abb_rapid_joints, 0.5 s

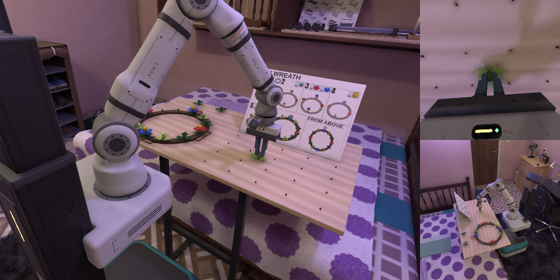R joints 35 28 113 0 39 -35, 456 -278 46, 0 0 -100, 0 100 0, 12. Torso joints 375. Base. Camera -304 -523 506, 75 46 -47, 54 -84 4
MoveAbsJ [35.1,27.5,113.0,0.1,39.3,-35.4], vmax, fine, tool0;
g_MoveTo 11.8;
Set_torso [374.8];
Set_base [0.0,0.0,0.0];

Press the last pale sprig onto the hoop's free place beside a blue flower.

MoveAbsJ [33.3,21.9,111.9,0.0,45.9,-34.8], vmax, fine, tool0;
g_MoveTo 0.0;
Set_base [-0.2,0.0,0.0];
